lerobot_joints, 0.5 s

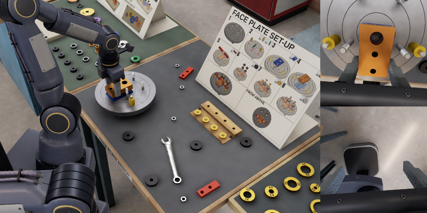R joints -5 8 16 86 -21 94 21, 398 -198 310, 0 0 -100, 0 -100 0, 110. L joints 23 -20 -45 127 -28 52 4, 99 464 92, 0 0 -100, 84 -55 0, 52. Torso joints 507. Base. Camera 650 -456 1046, -26 66 -70, 93 36 -1
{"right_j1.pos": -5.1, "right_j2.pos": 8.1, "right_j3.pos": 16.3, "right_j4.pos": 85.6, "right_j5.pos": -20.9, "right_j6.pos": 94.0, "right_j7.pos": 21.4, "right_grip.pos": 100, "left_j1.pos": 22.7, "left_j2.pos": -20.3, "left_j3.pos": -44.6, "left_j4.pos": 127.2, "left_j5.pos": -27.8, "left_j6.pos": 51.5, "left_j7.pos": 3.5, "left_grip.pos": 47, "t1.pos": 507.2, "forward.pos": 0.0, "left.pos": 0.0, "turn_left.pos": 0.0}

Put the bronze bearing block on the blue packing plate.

{"right_j1.pos": -5.1, "right_j2.pos": 8.1, "right_j3.pos": 16.3, "right_j4.pos": 85.7, "right_j5.pos": -20.9, "right_j6.pos": 94.0, "right_j7.pos": 21.3, "right_grip.pos": 100, "left_j1.pos": 22.2, "left_j2.pos": -18.7, "left_j3.pos": -46.5, "left_j4.pos": 128.1, "left_j5.pos": -27.5, "left_j6.pos": 48.5, "left_j7.pos": 2.7, "left_grip.pos": 38, "t1.pos": 507.5, "forward.pos": 0.0, "left.pos": 0.1, "turn_left.pos": 0.0}
